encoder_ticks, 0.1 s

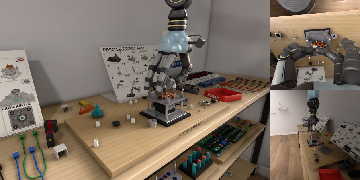R joints -35 57 0 120 2 3 -55, 471 296 149, -1 1 -100, 2 100 1, 4, tips 0 -16 158, 30 94 176, 0 11 161, -30 96 176. Torso joints 858. Camera 74 726 293, 80 -53 -29, -55 -83 -1
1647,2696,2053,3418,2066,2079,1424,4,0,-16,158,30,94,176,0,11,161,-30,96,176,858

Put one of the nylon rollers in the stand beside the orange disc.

1646,2712,2046,3412,2059,2070,1420,0,0,-9,154,30,95,176,0,0,154,-30,96,176,858
